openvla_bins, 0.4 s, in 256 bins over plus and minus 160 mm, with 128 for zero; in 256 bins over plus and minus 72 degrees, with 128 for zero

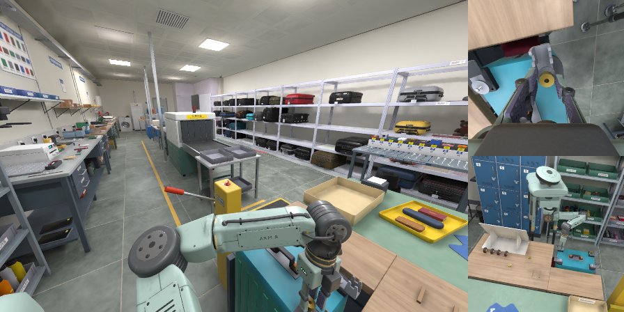R 201 377 415, 0 96 29, -93 10 -35, 32. Base. Head 37 17. Camera 534, 0 -96 -29

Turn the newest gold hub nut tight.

128 128 128 128 52 105 69 128 128 128 128 128
